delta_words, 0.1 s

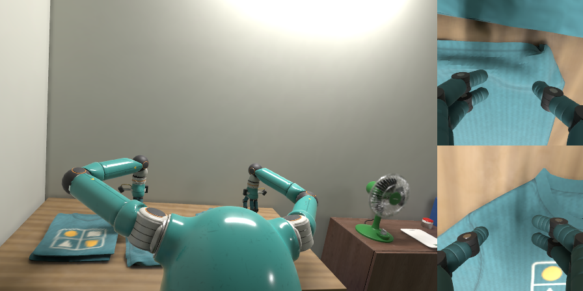R 237 585 1356, 0 100 1, 34 0 -94, 50, tips 0 -34 145, 12 33 147, -12 33 147. L -291 574 1165, 1 100 -1, -33 1 95, 51, tips 0 34 146, 12 -33 146, -12 -33 146. Base. Camera 669, 3 18 98, 99 -14 0

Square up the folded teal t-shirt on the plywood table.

R down 1 open 1t500500500i500500500m500501500 L down 2 tipaway 0t500500500i500499500m500499500 B500500500
